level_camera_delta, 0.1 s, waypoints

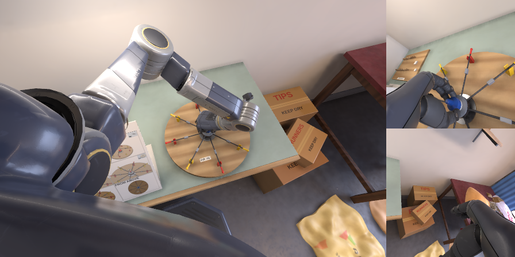R 502 253 64, 0 100 0, 43 0 91, 96, tips 15 -12 123, 21 106 124, 4 106 125, -13 107 122, -28 104 102. L 59 651 346, 0 100 0, 84 0 -54, 19, tips 16 -30 124, 23 -65 125, 5 -63 125, -10 -41 61, -21 -39 55. Base. Head 25 62. Camera 1505, 0 88 47, 100 0 0

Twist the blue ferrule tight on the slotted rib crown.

R500500501500500500500t500500500 L500501500500512500486t501479493i499510497m500510496r500500498l500500500 E499500
